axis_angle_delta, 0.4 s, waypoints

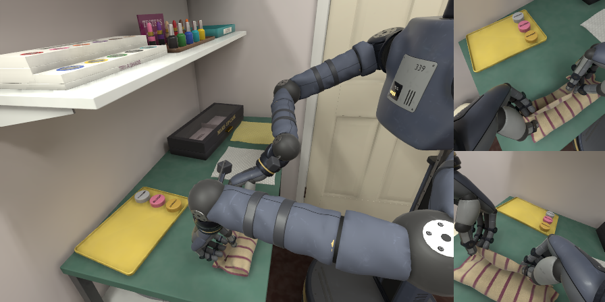R 545 112 530, 12 33 -94, 97 -25 3, 0, tips 15 42 125, 23 50 126, 4 47 126, -13 47 121, -27 49 110. L 573 224 529, -51 -14 -85, -83 35 44, 14, tips 15 -32 124, 21 -61 125, 4 -61 125, -13 -62 121, -28 -63 109. Base. Camera 524 623 1021, 8 -86 -50, -100 -6 -6

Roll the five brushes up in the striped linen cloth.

right position: 0.0 0.0 0.0; thumb: 0.2 2.0 -0.9; index: -0.4 -1.3 -0.6; middle: 0.1 -0.6 -0.3; ring: 0.0 0.0 0.0; little: 0.0 0.0 0.0
left position: 0.6 0.2 -0.2; gripper: 0.1; thumb: 0.0 -0.6 0.0; index: 0.0 0.8 0.0; middle: 0.0 0.8 0.0; ring: 0.0 0.8 0.0; little: 0.0 1.0 0.0
base: 0.0 0.0 0.0
